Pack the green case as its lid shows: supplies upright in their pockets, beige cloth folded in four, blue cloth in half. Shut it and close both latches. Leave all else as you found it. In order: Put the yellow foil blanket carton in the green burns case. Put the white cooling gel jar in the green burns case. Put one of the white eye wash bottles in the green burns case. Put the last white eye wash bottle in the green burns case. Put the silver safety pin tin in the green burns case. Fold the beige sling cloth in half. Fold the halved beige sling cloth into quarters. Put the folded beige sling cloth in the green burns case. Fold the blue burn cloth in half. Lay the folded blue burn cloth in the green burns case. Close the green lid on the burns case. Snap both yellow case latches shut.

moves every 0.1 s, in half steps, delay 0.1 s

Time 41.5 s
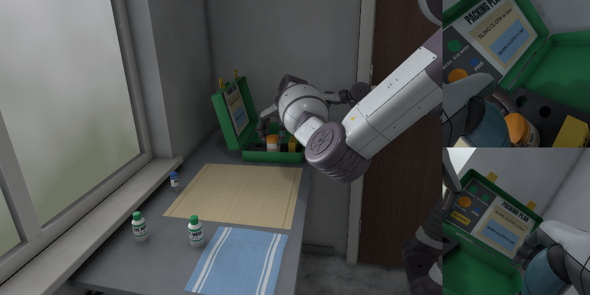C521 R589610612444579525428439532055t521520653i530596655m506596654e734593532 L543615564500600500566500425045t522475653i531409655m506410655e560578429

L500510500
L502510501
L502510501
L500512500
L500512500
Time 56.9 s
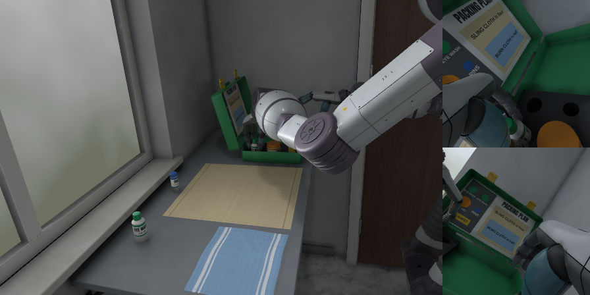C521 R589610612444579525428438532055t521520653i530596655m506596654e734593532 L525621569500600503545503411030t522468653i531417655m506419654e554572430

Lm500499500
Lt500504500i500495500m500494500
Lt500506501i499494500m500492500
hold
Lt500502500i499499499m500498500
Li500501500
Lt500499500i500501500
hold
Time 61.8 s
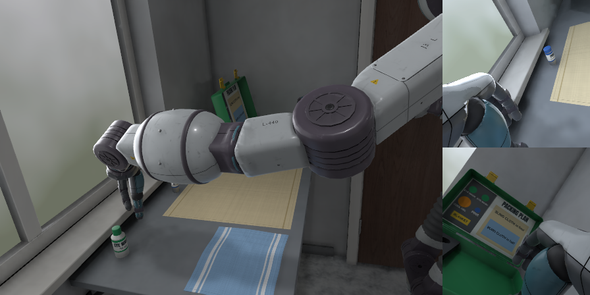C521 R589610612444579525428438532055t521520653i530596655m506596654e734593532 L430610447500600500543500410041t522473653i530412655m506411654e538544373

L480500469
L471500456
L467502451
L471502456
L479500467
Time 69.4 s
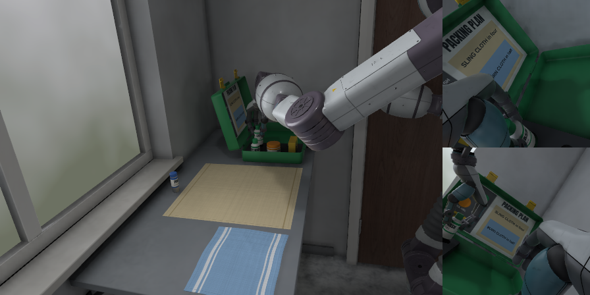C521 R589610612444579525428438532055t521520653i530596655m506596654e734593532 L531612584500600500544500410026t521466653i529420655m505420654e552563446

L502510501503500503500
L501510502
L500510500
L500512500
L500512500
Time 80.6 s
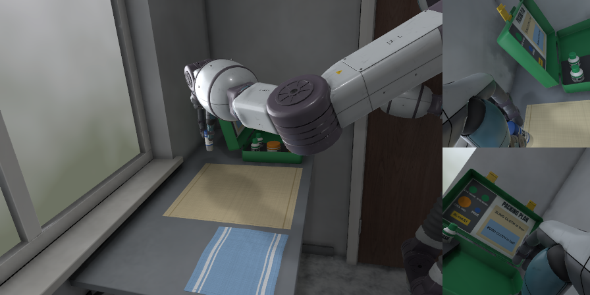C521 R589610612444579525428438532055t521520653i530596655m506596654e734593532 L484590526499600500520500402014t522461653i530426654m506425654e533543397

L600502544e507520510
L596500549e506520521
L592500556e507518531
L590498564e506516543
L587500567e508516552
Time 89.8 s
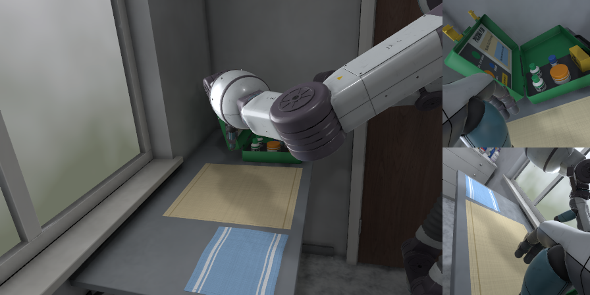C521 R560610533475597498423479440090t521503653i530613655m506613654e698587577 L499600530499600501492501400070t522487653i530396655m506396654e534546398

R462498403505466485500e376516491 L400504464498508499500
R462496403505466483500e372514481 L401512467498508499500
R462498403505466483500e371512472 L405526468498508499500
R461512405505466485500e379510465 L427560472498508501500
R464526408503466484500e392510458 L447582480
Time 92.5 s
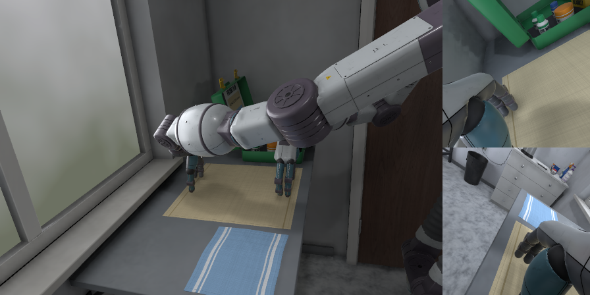C521 R544630491500600500461500408090t521503653i530613655m506613654e650594564 L464630518500600499481499402090t521497653i530387655m506387654e537550422

R500518500 L500518500502500501500
R500512500 L501516498
R500508500 L501512496
R498506501 L501510498m500498501
R498506501
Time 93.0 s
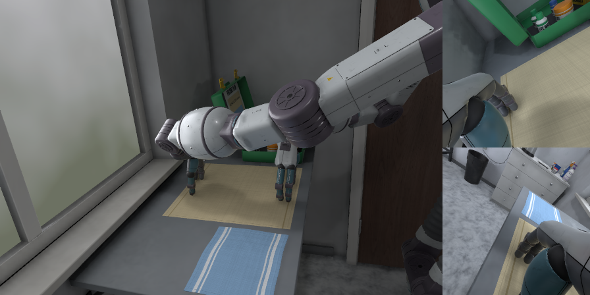C521 R544634491500600500461500408090t521503653i530613655m506613654e651595563 L464632519499600501481501402089t521497653i530387655m506388654e537551423

R498506501500500500500
Lm500498502
hold
Rm500501501 Lm501497502
L499510498
R497504503m500502501 L499508498499500498500
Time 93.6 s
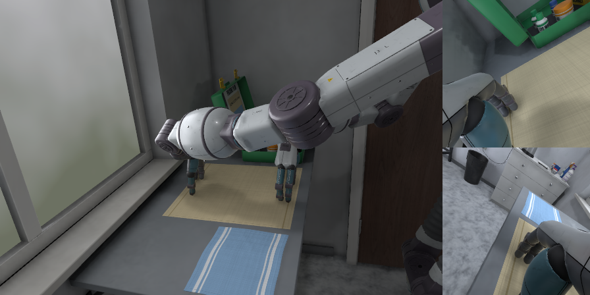C521 R544634491500600500461499408090t521502653i530613655m506612654e651595563 L464632519499600502481502402090t521498653i530387655m506388655e537551423

Lt500499500
L501508498m500497500
hold
Rt500501499
hold
hold
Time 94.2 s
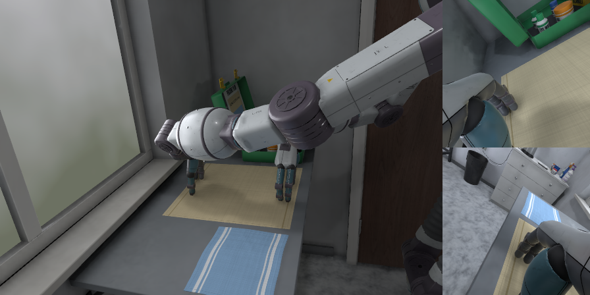C521 R544634491499600499462499408090t521503653i530613655m506613655e651595563 L464632519500600502481502402090t521497653i530387655m506386655e537551422

Lm500499500
Rt500499501 Lt501500500
R499506502498500499500
Rm499502500 L501506498501500498500
Rm500500499 Lm499500500
L500508500
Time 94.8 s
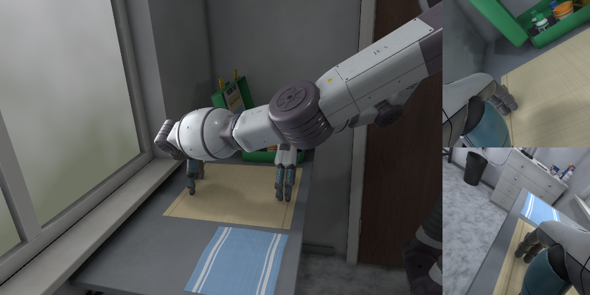C521 R544634491499600498462498408090t521503653i530613655m506614655e651595563 L464632519500600502481502402090t521497653i530387655m506385655e537551423

Rt500501500i500499500 L500508500m500501500
Rt500499500i500500499m500499500 Lm500501500
Ri500500499
Ri500501500
Rt500502500i500496501m500497501 L501508498500500500500t501497500i500503500m500503500
R500506500500500500500t500504500i500493501m500495501 Lt500495500i500505500m500505500
R500506500502500501500i500495500m500495500 L501508498498500499500
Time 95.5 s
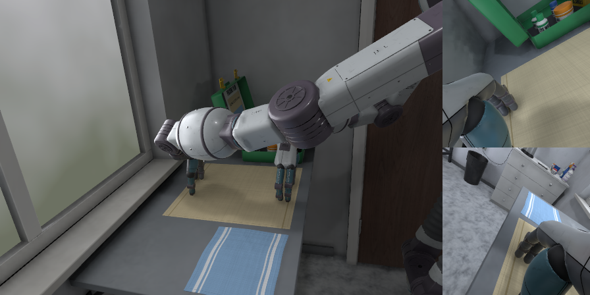C521 R544634491500600499462499408089t521503653i530613655m506613654e651595563 L464632519500600502481502402090t521497653i530388655m506386654e537551423

Rt500504500i500496500m500495500 Lt500494500i500505500m500505500
R499506502501500498500t500504500i500496500m500495500 Lt500495500i500505500m500505500
R499506502i500495500m500495500 Lt500495500i500505500m500505500
Rt500504500m500495500 Lt500495500i500505500m500505500
Rt500504500i500496500m500495500 Lt500495500i500505500m500505500
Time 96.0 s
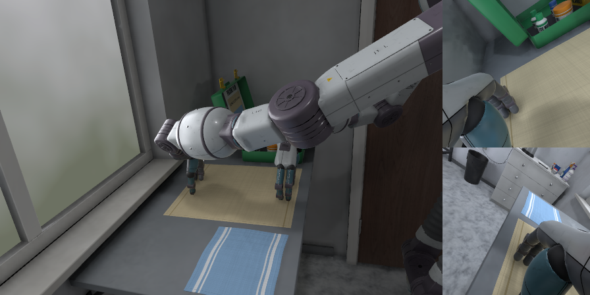C521 R544634491500600500462500408077t521508653i530604655m506607654e651595563 L464632519500600501481501402078t521492653i530396655m506393654e537551423

Rt500504500i500495500m500495500 Lt500494500i500505500m500505500
Rt500504500m500495500 L500508500i500505500m500505500
Rt500505500i500495500m500495500 Lt500494500i500505500m500505500
Ri500495500m500495500 Li500505500m500504500
Rt500505500i500495500m500495500 Lt500495500i500505500m500504500
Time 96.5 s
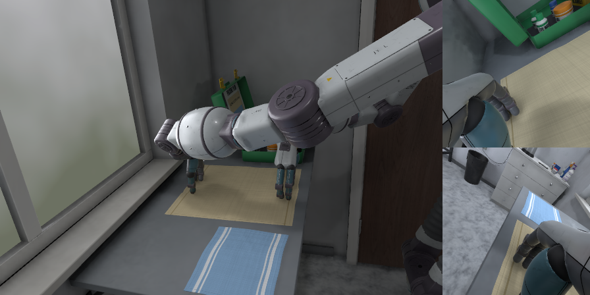C521 R544634491500600500462500408068t521511653i530600655m506599654e651595563 L464632519500600501481501402067t521488653i530400655m506400654e537551423

Rt500505500i500495500m500495500 Lt500495500i500505500m500504500
R499508502502500499500t501505500i500495500m500495500 Lt500495500i500505500m500504500
Rt501505500i500495500m500495500 Lt500495500i500505500m500504500
Rt500505500i500495500m500495500 L501508498498500501500t500495500i500505500m500504500
Rt500505500i500494500m500496500 Lt500495500i500506500m500504500
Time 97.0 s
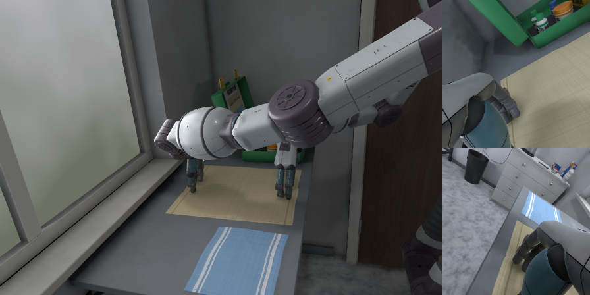C521 R544634491500600500462500408056t521518653i529596655m506591654e650595563 L464632519500600501481501402057t521483653i530405655m506406654e537551423

Rt500505500m500496500 Lt500495501m500504501
Rt500505500i500494500m500496500 L499510498t500496501i500506500m500504501
Rt500505500i500494500m500496500 Lt500495500i500506500m500505500
Rt500505500i500494500m500496500 Lt500494500i500506500m500506500
Rt500505500i500493499m500496500 Lt500494500i500506500m500506500
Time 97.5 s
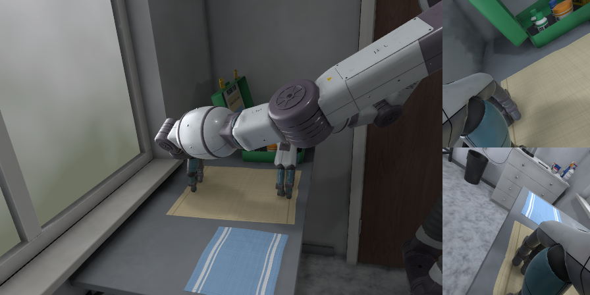C521 R544634491500600500462500408044t521524653i529592655m506585654e650595563 L464632519499600500481500402044t521477654i530412655m506413655e537551423

Rt500505500i500493499m500496500 Lt500494500i500507500m500505500
Rt500505500i500493500m500496501 Lt500494500i500507500m500506500
R500508500502500499500t500505500m500496500 L499512498498500499500t500494500i500507500m500506500
Rt500506500i501495500m500495500 Lt500494500i500508500m500505500
R499510502t500505500i501494500m500494500 L499512496t500494499i500508499m500506499
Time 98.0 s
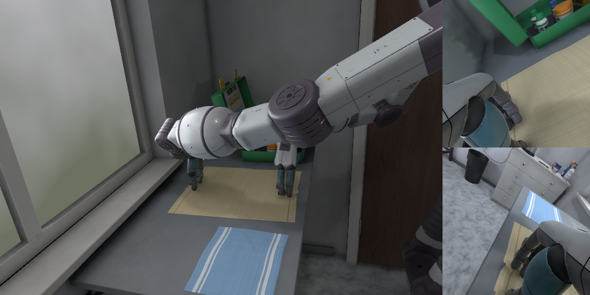C521 R544634491500600501461501408031t521530653i529584655m506579655e650595563 L464632519500600501481500402027t521468654i530419655m506422655e537551424

Rt500505500i501494500m500495500 Lt500494500i500509499m500506500
Rt500505500i500494500m500495500 Lt500494500i500508499m500505500
Rt500505500i500493500m500494500 Li500506500m500505500
Rt500505500i500493500m500495500 Lt500494500i500506500m500505500
Rt500505500i500493500m500494500 Lt500494500i500506500m500505500
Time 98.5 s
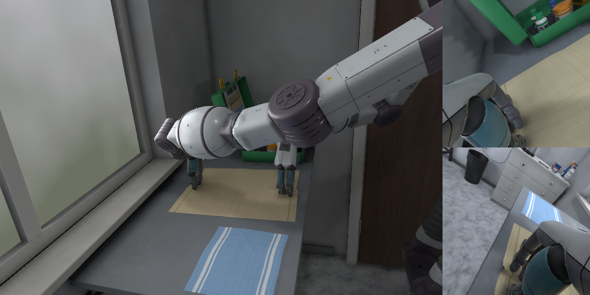C521 R544634491500600500461500408018t521537653i530579655m506571655e650595563 L464632518500600500481500402011t522461654i529429655m506430655e537550423

Rt500506500i500492499m500494500 Lt500493500i500507500m500505500
Rt500506500i500492499m500494500 L500512500t500493499i500506499m500505500
Rt500506499i500493499 Lt499492499m500505500
Rt500506500i500494500 Lt500492499
Rt500506500i500495500m500499500
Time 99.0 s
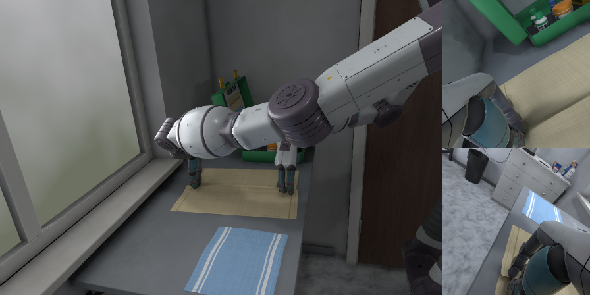C521 R544634491501600501461501408000t522545654i530568655m506562655e650595563 L464632518500600499481499402000t522455654i530438655m506438655e537550424

Rt500505500i500495500 Lt500492499
Rt500507499i500496499 Lt500494498i500503499
Rt500505498m500499499 Lt501488496i500507497m500502498
Rt501512496i499494497m500497498 Lt501483494i499511496m501504497
Rt502517494i499491496m500495497 Lt502481493i499512495m501505497
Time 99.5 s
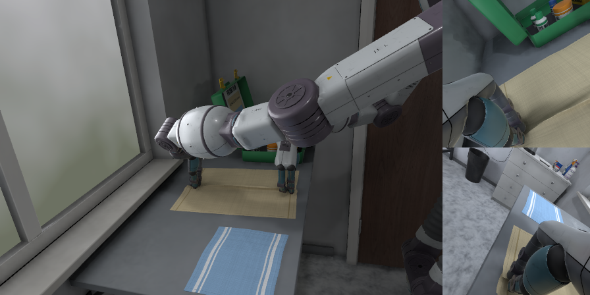C521 R544634491501600502462502408000t521548654i530562655m506561655e650595563 L464632518499600499481499402000t521451654i530437655m506440654e537550424

Rt502520494i499490496 Lt502482494
hold
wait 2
R497506503 L500508500
R497500503 L500502500
R497488503498500501500 L500494500
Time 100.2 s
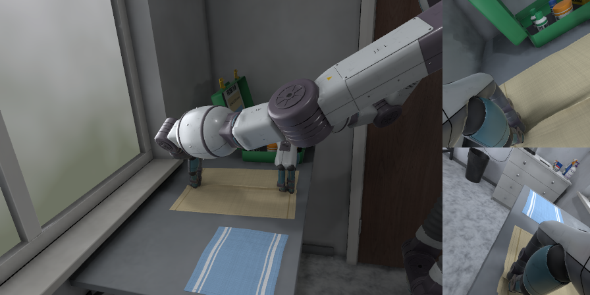C521 R544634491501600502462502408000t520549654i530561654m506558653e650595563 L464632518499600499481499402000t521450654i529437655m506441653e537550423

R498476501497500503500 L500484500
R499468502497500503500t503519493 L501476498
R502472501 L503478497
R501484498498500499500 L504490499501500498500
R501496498t501502499i500504500m500506501 Lt500499500i500501500m499496501
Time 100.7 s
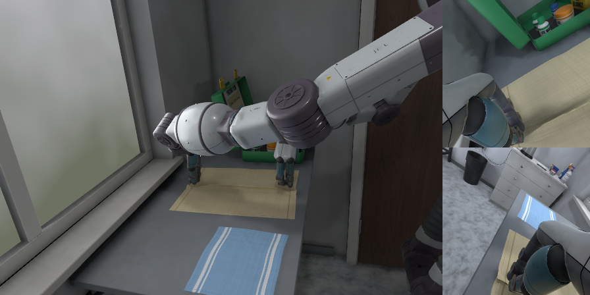C521 R544627492499600500461499408000t520549654i530561654m506558653e650594565 L464627518499600500481499402000t521449653i529437655m506441653e536549420

L500504500i500499500m499494501
hold
Rt502505499i500502500
Lt501497499
L502506501
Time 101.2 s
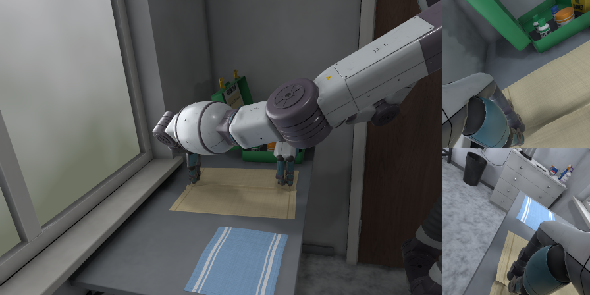C521 R544627492499600499461499408000t520548654i529561654m506564654e649594565 L464626518500600500481500402000t520452654i529438655m505436654e536549420

R501504498t501504499i501503500 L502508501
Ri501503500
Rt501503499 Lt501497499i501497500
R502502501i500503500 Li501497500
Ri500503500
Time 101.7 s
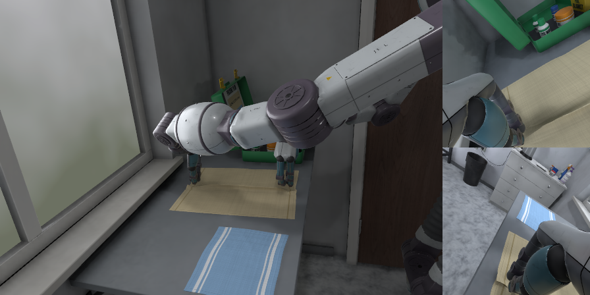C521 R544627491499600499461499408000t520548654i530562654m506564654e649594565 L464627518500600500481500402000t520452654i530438655m505435654e536550420

Rt501504499i500503500 Lt501496499i500497500m500501500
Li500497500
Li500497500
hold
Lt501497499
Ri501503500
Ri501503500
Rt501503499i501504500 Lt501496499
Ri500504500
Ri500504500
Rt501504499i500503500m500499500
Ri500503500 Li501497500
Li501497500
Rt501503499
Ri501504500 Lt500497499
Ri501504500 Li500496500
Rt501504499i501503500 Li500496500
Ri500503500 Li500497500
Ri500503500 Lt501496499i500497500
Ri500503500 Li500497500
hold
Ri501503500 Li501497500
Ri501504500 Li501497500
Ri501504500 Li501497500
Rt500503499i500504500 Li500497500
Ri500504500 Li500497500
Ri500504500 Li500496500
Rt501503499i500503500 Li500496500
Ri501503500 Li500496500
Ri501503500 Lt501497499i501497500
Ri501503500 Li501497500
Rt501504499i500503500
Ri500503500 Li500497500
Ri500503500 Lt500496499i500497500
Ri500503500
Ri500503500 Li500496500
Rt501503499i500504500 Li500496500
Ri501504500 Lt501497499i501496500
Ri501504500 Li501496500
Ri501503500 Li501496500
Ri500503500 Lt501496499i500497500
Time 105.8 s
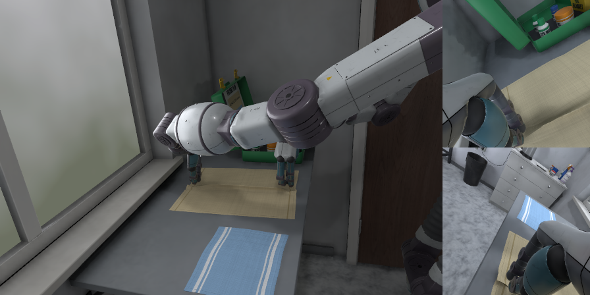C521 R544627491499600499461499408000t520548653i531562655m506563654e650594565 L465627518500600500481500402000t520452653i531438655m505436654e536550420

Ri500503500 Li500497500
Ri500503500 Li500497500
Ri501504500 Li500497500
Ri501504500 Li501497500
Ri501504500 Li501496500
Ri500504500 Li501496500
Ri500504500 Lt500497499i500496500
Ri500504500 Li500496500
Ri501503500 Li500496500
Ri501503500 Li501497500
Ri501504500 Li501497500
Ri500504500 Li500497500
Ri500504500 Li500496500
Ri500504500 Li500496500
Ri500504500 Li501496500
Ri501504500 Li501496500
Ri501504500 Li500496500
Ri501504500 Li500496500
Ri500504500 Li500497500
Ri500504500 Li501497500
Ri500504500 Li501497500
Ri501504500 Li500496500
Ri501504500 Li500496500
Ri501504500 Li500496500
Ri500504500 Li501496500
Ri500504500 Li501496500
Ri500504500 Li501496500
Ri501504500 Li500496500
Ri501504500 Li500496500
Ri501504500 Li500496500
Ri500504500 Li500497500
Ri500504500 Li501497500
Ri500504500 Li501497500
Ri501504500 Li501496500
Ri501504500 Li500496500
Ri501504500 Li500496500
Ri500504500 Li500496500
Ri500504500 Li500496500
Ri500504500 Li500496500
Ri501504500 Li501496500
Ri501504500 Li501497500
Ri501504500 Li501497500
Rt500503499i500504500 Li500496500
Ri500504500 Li500496500
Ri500504500 Li500496500
Rt501503499i501503500 Li501496500
Ri501503500 Li501496500
Ri501503500 Li500496500
Ri500503500 Li500496500
Ri500503500 Li500496500
Ri500503500 Li501496500
Rt501504499i500503500 Li501496500
Ri500504500 Li501496500
Ri501504500 Li500496500
Rt501503499i501504500 Li500496500
Ri501503500 Li500497500
Ri500503500 Li500497500
Ri500503500 Li501496500
Ri500503500 Li501496500
Ri501503500 Li501496500
Ri501504500 Li500496500
Ri501504500 Li500496500
Ri500504500 Li500496500
Ri500504500 Li500496500
Ri500504500 Li501496500
Ri501503500 Li501496500
Ri501503500 Li501496500
Ri501504500 Li500496500
Ri500504500 Lt501497499i500496500
Ri500504500 Li500496500
Ri500504500 Li500497500
Ri501504500 Li501497500
Ri501504500 Lt501496499i501497500
Ri501504500 Li501497500
Ri500504500 Li500496500
Ri501504500 Lt501497499i501496500
R498500501t500498500i501509501m500505500 L502500499t501502500i500492501m500495500
R495500503t500486501i502519502m500515501 L505500497t501514500i501482502m500485500
R493500504t501478500i500525500m500520500 L507502498t501522501i502475502m500478501
R490502505t501480500i499521500 L509502496t500520500i500477499m500485500
R489504509i498511499m500512500 L514502496t500511500i499486498m500489500
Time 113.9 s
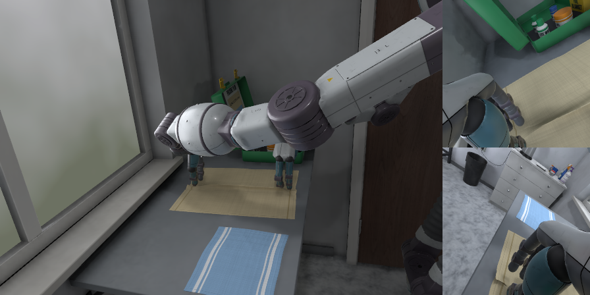C521 R543627492499600499461499408028t520533653i532583656m506580654e649594565 L466628518500600500481500402028t520467654i532419657m505419655e536550419

R486504511t500496500 L516504494
R485502510t501499500 L516504494t501500500
R485502508 L514502494i499500500
R488502507t501501501 L512500495
R490502507i500499500 L511502497i500501500
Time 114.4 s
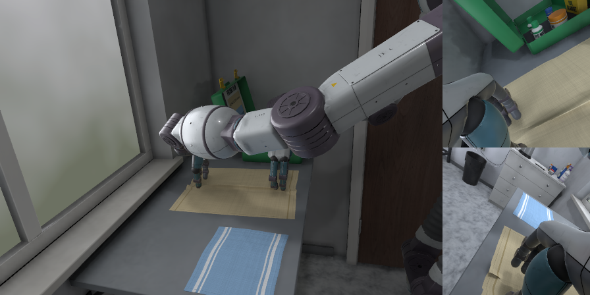C521 R539628494500600499461499408043t521526653i530589655m506589655e647593565 L469628517500600500481500402042t521473653i530410655m505412655e537552414

R492500506 L511502497t501499500i500501500
R494500505t500501500 L509502498i500501500
R497502503
R497502503
L501500498
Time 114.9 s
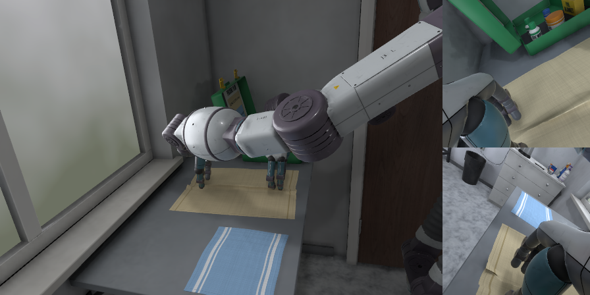C521 R538628496500600499461499408041t521527654i530589655m506589655e645593565 L472629516500600500481500402041t521473653i530411655m505412655e538554411

hold
hold
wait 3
R500498500 L499498502
hold
R498498501
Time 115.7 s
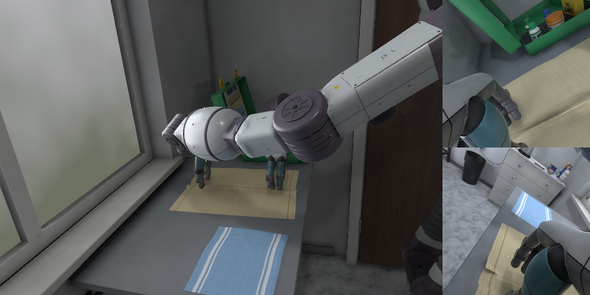C521 R537628496499600499461499408041t521528654i530588655m506589655e645592565 L472628516500600500481500402041t521473653i530412655m505412655e538554411

L500500500
R500500500
Lt500501500i500499500m500499500
R495504503t500496500i499504500m500504500 L502502501t500505500i500495500m500495500
R490508505t500494500i499506500m500506500 L504504501t500506500i500494500m500494500
R486512506 L506506500i500496500
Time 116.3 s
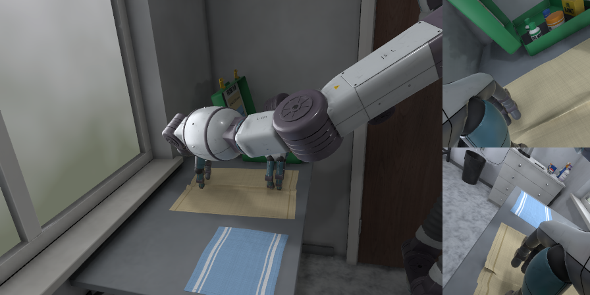C521 R536629496499600499461499408045t521526654i530591655m506591655e645592565 L472628516500600500481500402046t521475653i530409655m505409655e538554411

R484512506 L506506500t500502500
R484510506 L504506499
R486510504 L504506501
R491506502 L504504501
R498502501
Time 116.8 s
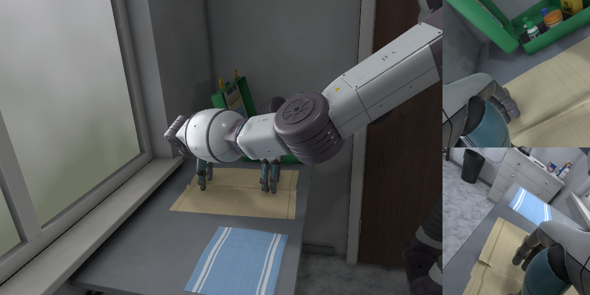C521 R533631498500600499461499408052t521522654i529594655m506594655e642592564 L473630516500600500481500402052t521478653i530406655m505406655e539555410

hold
hold
R500502500 L500502500
R500512500 L500512500
R500522500 L500522500
R500520500 L500522500
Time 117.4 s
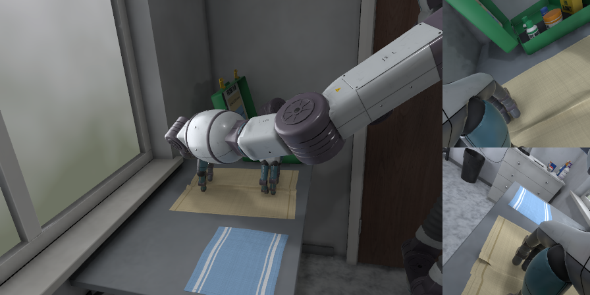C521 R533633498500600499461499408052t521522654i529594655m506594655e642592564 L473632516500600500481500402052t521478653i530406655m505406655e539555411

R500514500 L501516498
R500512500 L501514498
R499510502 L500512500i500499500m501499500
R498508501t501500500
Ri501500500 Li500498500
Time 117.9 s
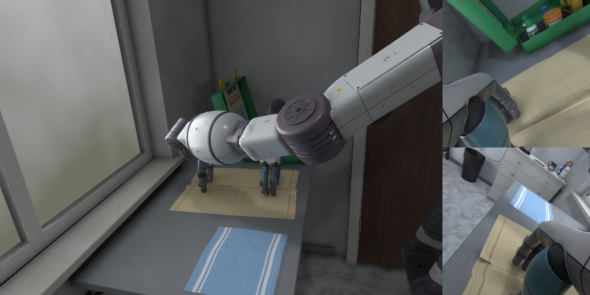C521 R533634498500600500461500408052t521522653i529594655m506594655e642592564 L474632516500600500481500402052t521478653i530407654m506406654e539555412

Ri501500499 Lt501500500
hold
L499512498500500500500
Rt501502500i500499500m500498500 Lt501499500i500500501m500500501
Rt501505500i500496501m500495500 Lt501495500i500504500m500504500
R499508502500500500500m500495500 L500512500
Ri500496500m500495500 Li500505500m500505500
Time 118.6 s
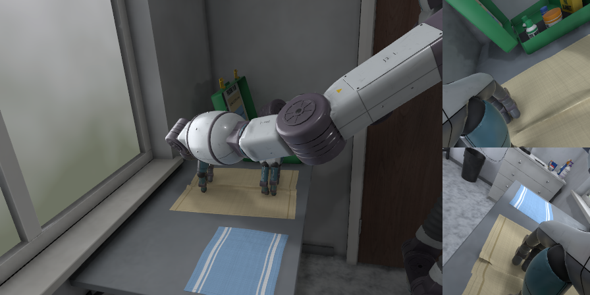C521 R533634498500600500461500408051t521522653i530593654m506592655e642592564 L474632516500600501481501402050t521478653i530407655m506407654e539556411

Rt500504500i500494500m500495500 Lt500496500i500505500m500504500
Rt500504500m500495500 Lt500496500m499504500
Rt500504500i500495500m500495500 Lt500496500i500505500m499505500
R498510499t500505500i500494500m500495500 Lt500496500i500505500m500504500
Rt500505500i500494500m500495500 Lt500496500i500505500m500504500
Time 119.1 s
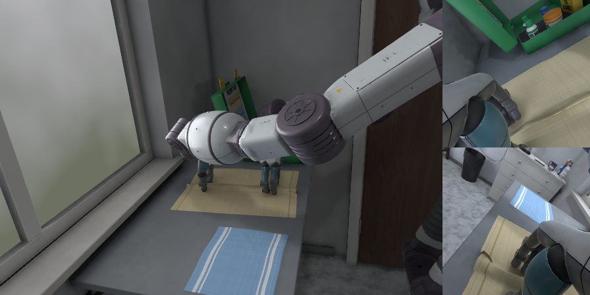C521 R533634498500600500461500408039t521526653i530587655m506584655e642592564 L474632516500600500482500402041t521474653i530411655m506414654e539556411

Rt500506500i500494500m500495500 Lt500496500i500506500m500505500
Rt500506500i500493500m500495500 Lt500495500i500506500
Rt500506500i500493500m500495500 Lt500495500i500506500m500505500
Rt500507500i500493500m500495500 Lt500495500i500507499m500505500
Rt501506500i500493500m500495500 Lt500495500i500507499m500505500
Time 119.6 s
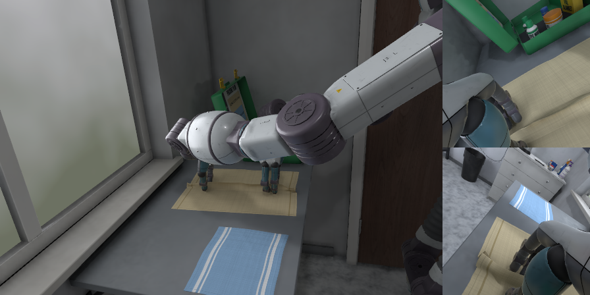C521 R533634498500600500461500408027t521531654i530580655m506577655e642592564 L474632516500600501482501402031t521469653i530416655m506420654e539556411

Rt501507500i500493500m500495500 L499514498t500495500i500506500m500505500
Rt500508499i500493499m500494499 Lt500495500i500504500m500505500
Rt500507499i500492499m500494499 Lt500495500i500505500m500505500
Rt500507499i500493499m500495500 Lt500494500i500505500m500505500
Ri500495500m500496501 Lt500494500i500505500m500505500
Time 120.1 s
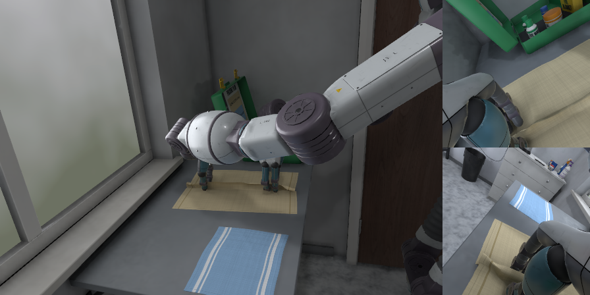C521 R533634498500600500461500408008t521539654i530568655m506568654e642592564 L473632516500600500482500402016t522464654i530426655m506429654e539555411

Rt500506500i500495500m500496501 Lt500493500i500505500m500505500
Rt500506500m500495500 Lt500493499i500506500m500505500
Rt500506500 Lt500492499i500505500m500505500
Rt500508499 Lt500492499i500506500m500505500
R498508501t500509499 L500510500t500494500i500506499
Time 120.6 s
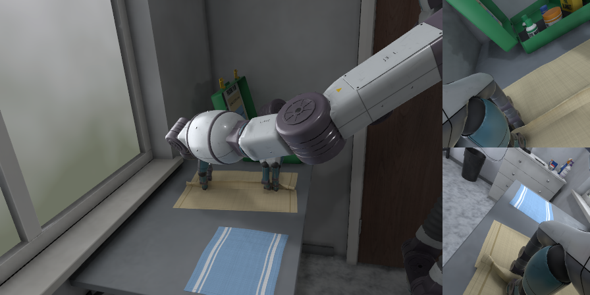C521 R533634498500600501461500408000t521543654i530562655m506562655e642592564 L473632516500600499482499402004t521458654i530433655m506436655e539555411

R498502499t500507498i500497499m500498499 L501504498t500494500
R496494499t501512496i499492497m501496498 L501496498t500495498i500505498m500502499
R496484499t502518494i499488495m501494497 L499488498t501488496i500509497m501504498
R498474501t502520494i499487495 L500478500t502482494i499512496m501506497
R502476501 L502476501t502479493i499511495
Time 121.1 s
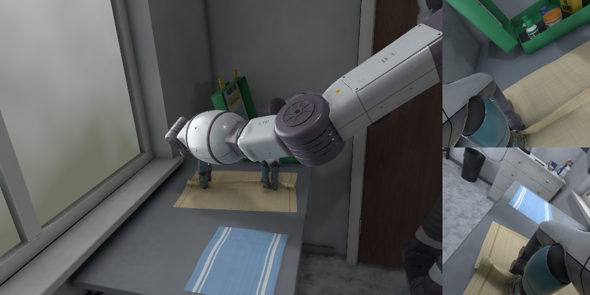C521 R532633498500600500461500408000t521545654i530563655m506561655e641592565 L474631516500600500481500402000t521456654i530438655m505439655e539555410

R502488501498502499500 L502486499t502480494i499512495
hold
R500502500 L500504500
Rt502519493
hold
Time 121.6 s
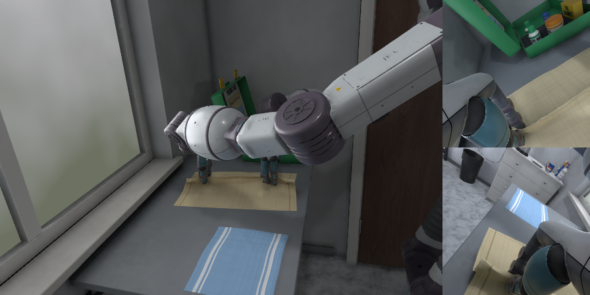C521 R532628498500600499461499408000t521546654i531563655m506561655e641591565 L473627516500600500481500402000t521454654i530436655m506439655e538554409

hold
R502504499
R502506499 L502506499
hold
L502506501
